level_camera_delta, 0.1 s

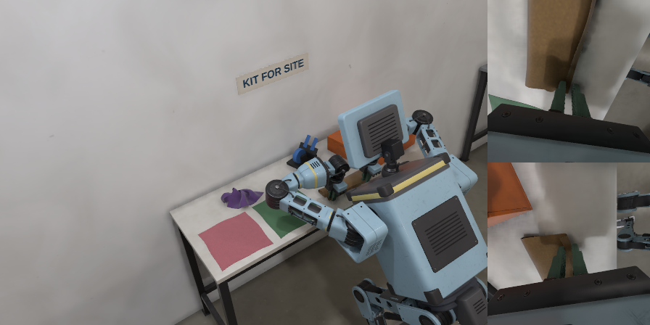R 443 1196 1483, -8 99 14, 50 16 -85, 13. L 262 1196 1380, -10 98 15, 48 18 -86, 13. Base. Camera 1213, -7 56 82, 99 13 0

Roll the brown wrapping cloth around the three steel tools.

R501502499493500496500 L501502500493500496500
